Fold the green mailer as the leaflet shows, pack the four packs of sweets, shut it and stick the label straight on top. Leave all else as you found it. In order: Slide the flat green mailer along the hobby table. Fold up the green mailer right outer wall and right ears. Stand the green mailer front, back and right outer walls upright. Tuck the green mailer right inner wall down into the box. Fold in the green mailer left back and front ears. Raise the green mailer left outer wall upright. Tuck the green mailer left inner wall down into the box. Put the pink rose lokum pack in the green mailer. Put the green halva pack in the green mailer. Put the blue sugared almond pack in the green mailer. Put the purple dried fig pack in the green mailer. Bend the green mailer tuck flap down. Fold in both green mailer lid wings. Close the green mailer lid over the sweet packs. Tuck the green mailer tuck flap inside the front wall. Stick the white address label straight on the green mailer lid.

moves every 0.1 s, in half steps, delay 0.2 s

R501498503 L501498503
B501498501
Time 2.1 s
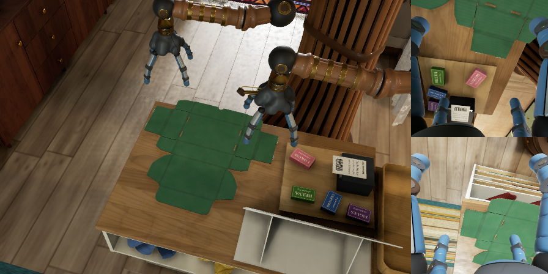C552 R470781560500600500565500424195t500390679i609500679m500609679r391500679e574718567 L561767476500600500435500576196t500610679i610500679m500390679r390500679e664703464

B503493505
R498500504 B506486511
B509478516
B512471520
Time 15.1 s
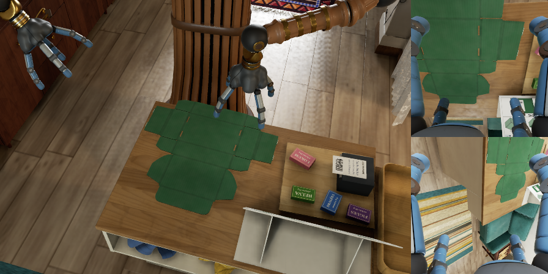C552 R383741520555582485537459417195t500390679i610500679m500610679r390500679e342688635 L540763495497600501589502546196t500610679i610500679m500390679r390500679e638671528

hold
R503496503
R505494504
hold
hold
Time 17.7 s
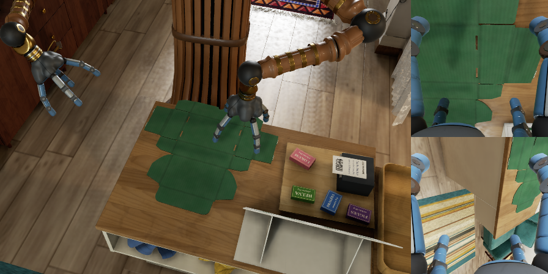C552 R384777520555582485538460417195t500390679i610500679m500610679r390500679e342725635 L540800495497600501589502546196t500610679i610500679m500390679r390500679e638708528

L501500503
hold
hold
hold
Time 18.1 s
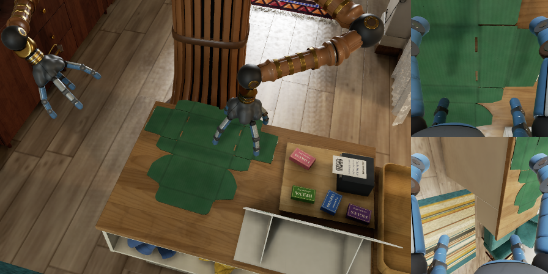C552 R384779520555582485538460417195t500390679i610500679m500610679r390500679e341726635 L540801495497600501589502546196t500610679i610500679m500390679r390500679e638709528

hold
Rt500495498i505500498m500505498r495500498
Rt500486492i514500493m500514493r486500493
Rt500478485i523500487m500523487r477500487
Rt500478483i523500485m500523485r477500485
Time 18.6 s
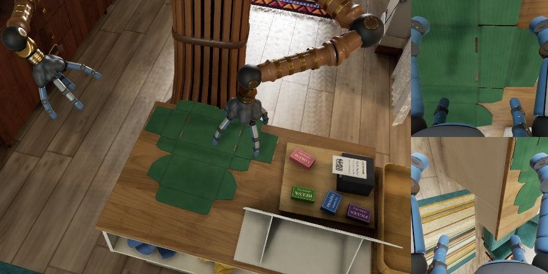C552 R384779520555582485538460417195t500384676i615500677m500615677r385500677e341726635 L540801495497600501589502546196t500610679i610500679m500390679r390500679e638709528

Rt500485488i516500489m500516489r484500489
hold
Rt500500498
hold
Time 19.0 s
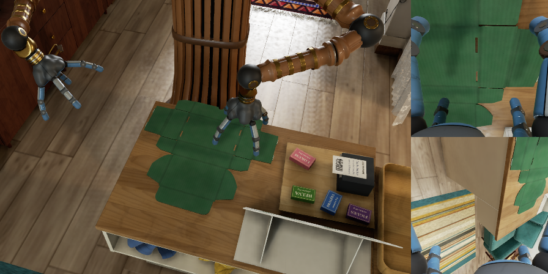C552 R384779520555582485538460417195t500362659i637500663m500637663r363500663e341726635 L540801495497600501589502546196t500610679i610500679m500390679r390500679e638709528

Rt500501500 L502504501
L501522498500502500500
L499542497
L499544497
L501534498
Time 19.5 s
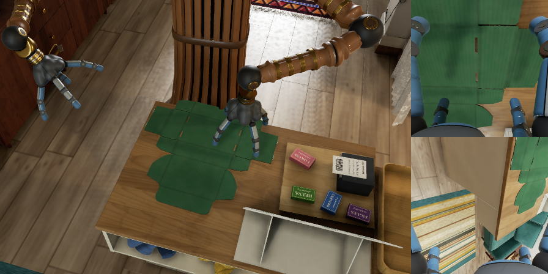C552 R384779520555582485538460417195t500363659i638500662m500638662r362500662e341726635 L539805495498600501589502545196t500610679i610500679m500390679r390500679e637712528

L502524501497502501500
L501518503
L501510503500500500500
hold
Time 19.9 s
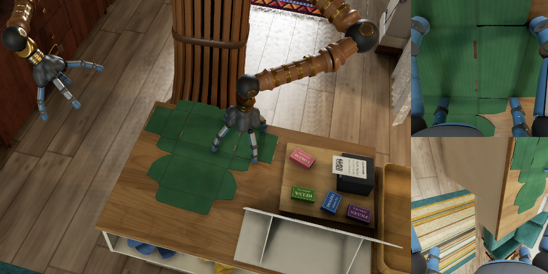C552 R384779520555582485538460417195t500363659i638500662m500638662r362500662e341726635 L539812494498600501590502544196t500611678i610500679m500390679r390500679e636715528

hold
Lt500498501
R503506503499500497500
R504546506497500488500 L496508505r501500501
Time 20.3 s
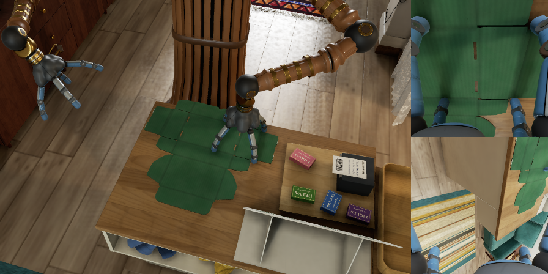C552 R384779520555582485538459417195t500363659i638500662m500638662r362500662e341726635 L539812494498600501590501544196t500611678i610500679m500390679r389500678e636715528

R507590510495500478500e537576515 L485508504
R508612512493500473500e548588515 L469508506499498502500t500497501r502499501
R505614513491502472500e552586510 L453508507
R508612512491502472500e552580501 L435508508m501500500r504498501
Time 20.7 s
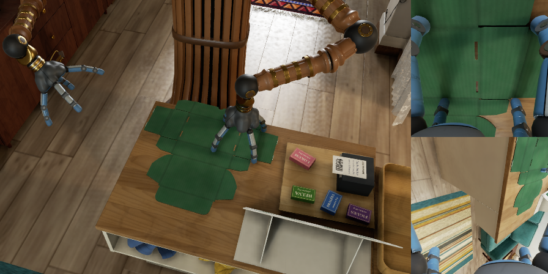C552 R385792521565574483533453418195t500363659i638500662m500638662r362500662e348740638 L537812494498600501589502545196t500612678i610501679m499390679r388501678e634716526

R508612512493502473500e551572488 L421508511500498500500t500494502i499498500r505498501e435520460
R508614512494500475500e552566477 L414508510e428520459
R508612512494500475500e549560465 L413508509499498502500i499498501m502501501e425522462
R513608510494502475500e545552452 L412508511499498502500t500493502i498499501r505499502e423524466
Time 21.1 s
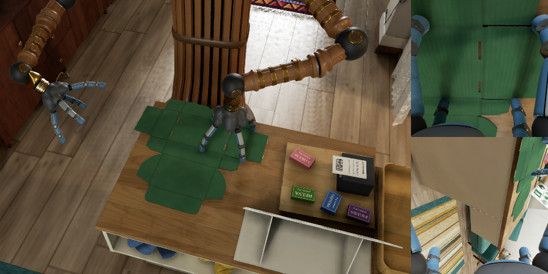C552 R387817523580556478520442421195t500363659i638500662m500638662r362500662e360757636 L523812496498600501589501546196t500612678i611500678m499389678r388500678e621719518

R519602506494502480500e542542444 L412508511499498502500e422522469
R534588498497500488500e537532446 L412508511499498502500t500493503m501503501r506499503e420522473
R548570491e532528462 L414508510499498502500t500493503i497500502e421520476
R559544485e527524484 L423508510t500492503m500504501e428516481
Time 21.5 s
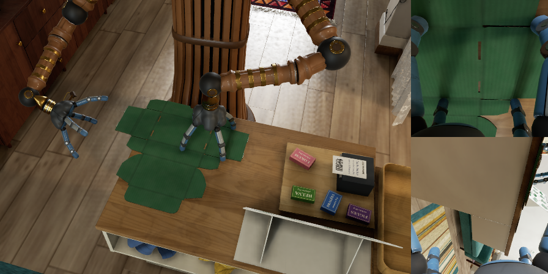C552 R390840525589539476508435425195t500363659i638500662m500638662r362500662e370766625 L504812497498600500588501548196t500611678i611499678m501388678r389500678e605723511

R565522483501502503500e522520499 L437508509501498503500i496500502
R567508482e522516505 L457508507
R569500483e522516505 L475508506499500502500t500492503m499504502r507499503
R567496482e521516503 L489508506t500492503i496501501
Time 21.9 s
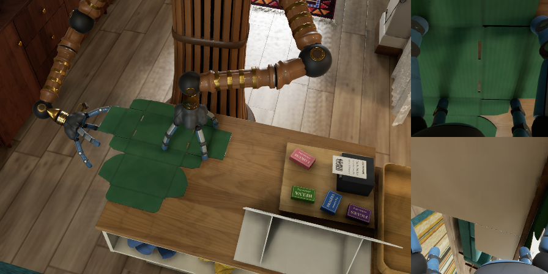C552 R403849522589539476508435424195t500363659i638500662m500638662r362500662e376771624 L489812498498600501587501549196t500611678i611499679m501389678r389500678e592724507

R562498484e518516499 Lm500505502r508499503
R539498491e510508498 Lt500491503m500505502
Re503502497 Li496502501
Lm500505502r509499502
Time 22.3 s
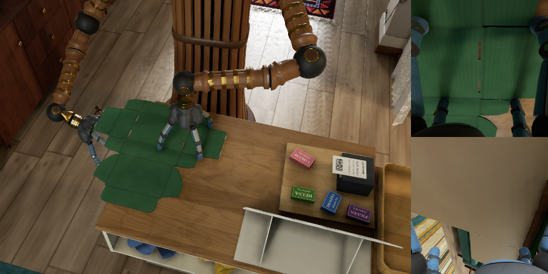C552 R417849518589539476508435424195t500363659i638500662m500638662r362500662e379774625 L487812498498600501587501549196t500611679i610499679m500389679r389500679e591725507

Li495502501m500506502
hold
hold
R503500499 Lt500490503r509499503
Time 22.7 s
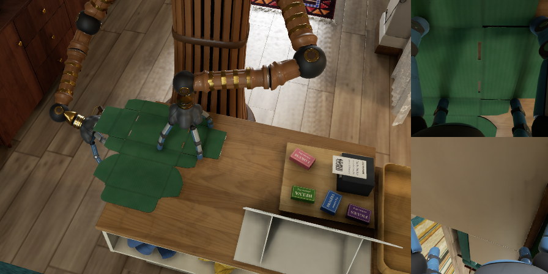C552 R417849518589539475508435424195t500363659i638500662m500638662r362500662e380774625 L487812498498600501587501549196t500611679i609500678m500389679r389500678e591725507

Li497501502m499506502
Lm499507502
Lr509500504
Lr510500504
Li498501501
L499500502t500497501i495500500m500508501r504500501
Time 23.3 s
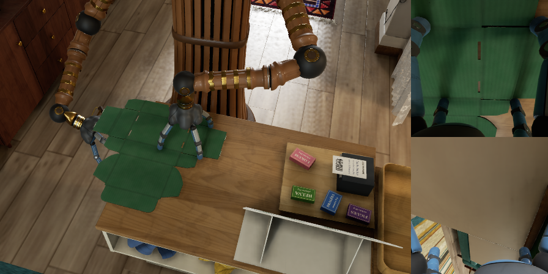C552 R417849518589539475508435424195t500363659i638500662m500638662r362500662e380774625 L487812498498600501587501549196t500610679i609500679m500390679r389500679e591725507

L499484502t500499500i489500499m500512500r502500500
L494474504i489500499m500512500r501501500
L485470509498500499500i490500499m500510499
L477476512499502497500t500501500i489500500m500511500r499500500
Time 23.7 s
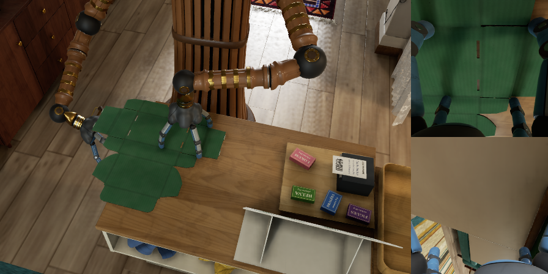C552 R417849517589539475508435424195t500363659i638500662m500638662r362500662e380774625 L486809498498600501587501549187t500609679i598500679m500402679r392500679e591724506

L473484512499502497500i488500500m500511500r499500500
L470490513i488500500m500512500
L470496513i488500500m500512500
R502498501 L471500511i488500500m500512500e464498493
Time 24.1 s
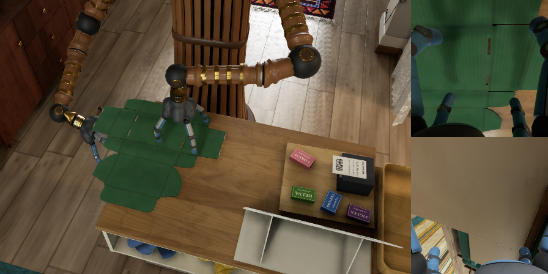C552 R417849518589539475508435424195t500363659i638500662m500638662r362500662e380774625 L480805501500600500588500548175t500610679i585500679m500416679r391500679e584722504

L471502511i488500500m500512500
L471502511i488500500m500512500
L470500513i488500500m500512500
L470500513i488500500m500512500
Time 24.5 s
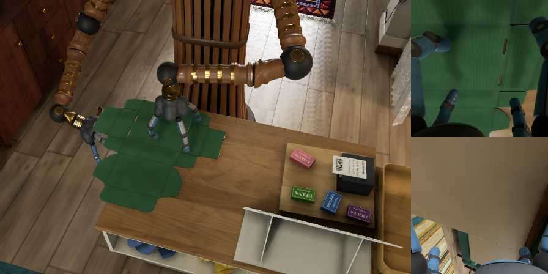C552 R417849517589539475508435424195t500363659i638500662m500638662r362500662e380774625 L473806503500600500588500548160t500610679i570500679m500431679r390500679e577723503

L470502513i488500500m500512500
L470502513i488500500m500512500
L470500513i488500500m500512500
L471500511i488500500m500512500
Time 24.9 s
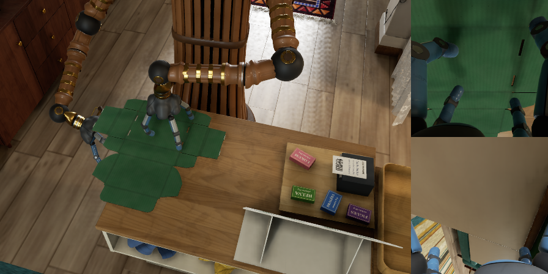C552 R417849517589539475508435424195t500363659i638500662m500638662r362500662e380774625 L466806505500600500588500548145t500610679i556500679m500445679r390500679e570724503

L471500511i488500500m500512500e461496498
L471500511i488500500m500513500
L471500511i488500500m500513500
L470502513500500500500i488500500m500513500
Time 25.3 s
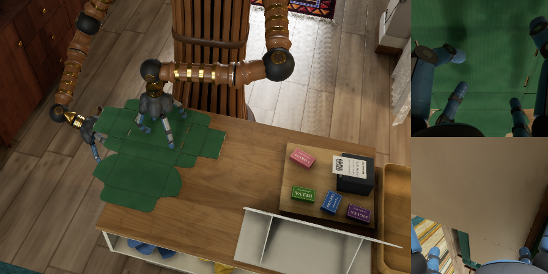C552 R417849517589539475508435424195t500363659i638500662m500638662r362500662e380774625 L459806507500600500588500548131t500610679i542500679m500459679r390500679e563724503

L470500513t500487502i495500498m500506498r508500503
L478504510t500469501i483500491m500517490r526500505
L491512505t500486499i496500500m500502500r504500499
R508490501 L501518503t500492498i501500503r501500497
